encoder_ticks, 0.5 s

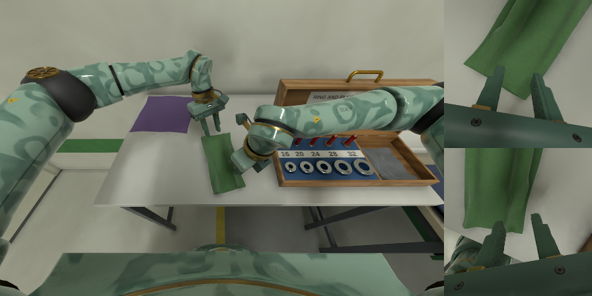R joints 94 31 -97 130 -136 94 35, 365 -62 78, 14 14 -98, 61 -79 -3, 34. L joints 95 14 -97 70 -103 98 -122, 516 35 75, -23 -17 -96, -56 83 -1, 35. Torso joints 313. Base. Head 0 54. Camera 149 0 479, 58 0 -81, 0 -100 0
3121,2405,943,3525,500,3113,2444,34,3133,2209,946,2846,871,3165,658,35,313,0,0,2048,2049,2667

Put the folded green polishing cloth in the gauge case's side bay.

3125,2421,944,3530,507,3091,2400,37,3111,2351,1000,3013,877,3122,895,38,313,0,0,2048,2050,2667
